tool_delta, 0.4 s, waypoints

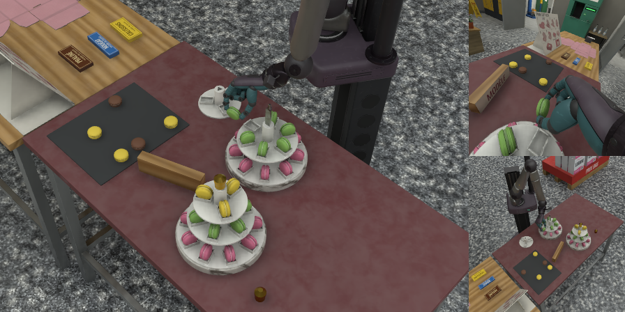R 9 1295 1298, -32 91 -26, -83 -14 54, 23, tips 15 21 124, 15 72 125, 7 45 63, -10 43 56, -22 42 51. Base. Camera 1439, 0 75 66, 100 -1 0

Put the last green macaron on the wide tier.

R486453489501528525484t501512497i501488498m500499501r500500500l501499501 B500500500
